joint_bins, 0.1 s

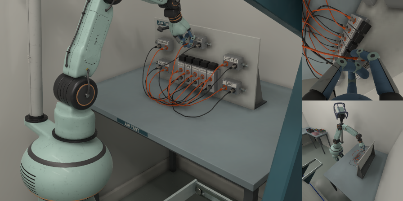R joints -5 14 89 -4 42 6, 595 45 254, 44 1 -90, 90 3 44, 14, tips 0 28 100, 8 -1 142, -9 2 143. Torso joints 249. Base. Camera -644 -1115 778, 59 68 -43, 74 -67 -4

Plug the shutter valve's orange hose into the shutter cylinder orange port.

128 127 129 128 128 128 0 128 128 128 128 128 128 128 128 128 128 128 128 128
